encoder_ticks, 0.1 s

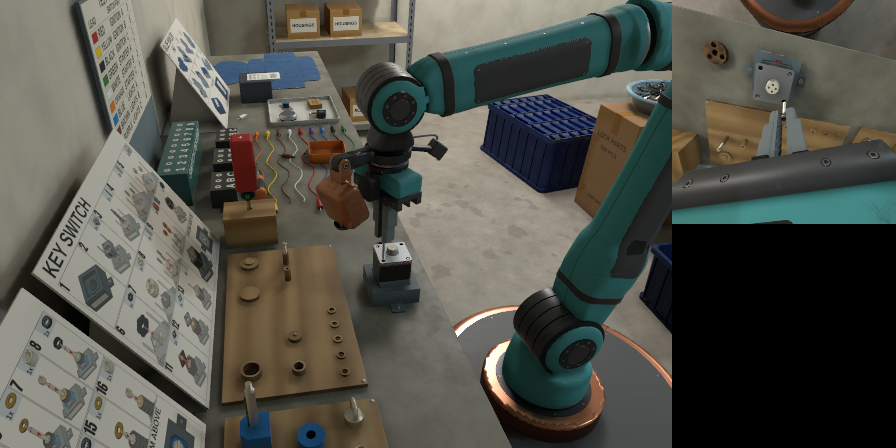R joints 11 -20 120 0 81 -21, 441 -77 135, -1 0 -100, -17 99 0, 8. Camera 791 529 596, -34 -77 -54, -91 41 -1
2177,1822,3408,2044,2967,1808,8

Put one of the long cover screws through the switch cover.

2177,1824,3429,2044,2946,1808,0
